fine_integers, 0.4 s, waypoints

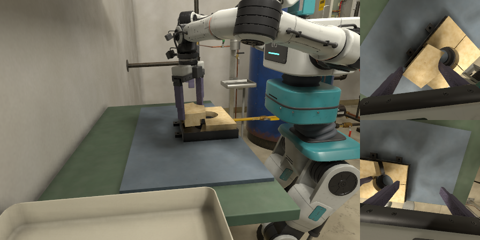R 451 -162 169, 0 0 -100, 8 -100 0, 128. L 457 78 109, -3 -4 -100, -60 -80 6, 108. Base. Camera 493 883 356, 1 -94 -33, -100 1 -4
45126,-16234,16885,-31391,-1191,-66,12751,45719,7773,10930,29280,-9847,-292,10811,0,0,0

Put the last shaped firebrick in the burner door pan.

45131,-16191,16897,-31440,-1186,-49,12751,45719,7773,9930,29260,-9833,-266,9799,-66,2,-2
